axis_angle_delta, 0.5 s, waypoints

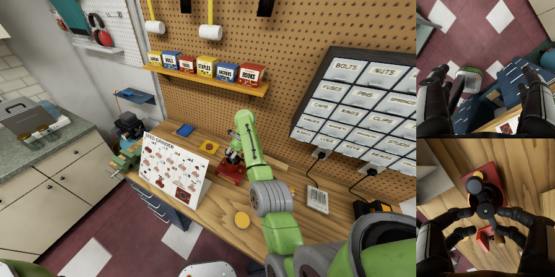R 569 -206 194, 0 0 -100, 50 -87 0, 35, tips 18 -25 130, 18 25 131, -18 25 131, -18 -25 130. L 180 668 256, 0 0 -100, 99 15 0, 126, tips 18 74 147, 18 -74 147, -18 -74 147, -18 74 147. Base. Head -6 44. Camera 115 -6 798, 71 -7 -70, -10 -99 0

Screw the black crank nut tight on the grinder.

right position: 0.3 -1.6 6.3; gripper: 7.6; thumb: 0.0 -2.1 1.6; index: 0.0 2.2 1.5; middle: 0.0 2.3 1.5; ring: 0.0 -2.3 1.5
left position: 0.0 0.0 0.0; rotation: 0.41 -0.91 0.03 0.1
base: 0.0 0.0 0.0
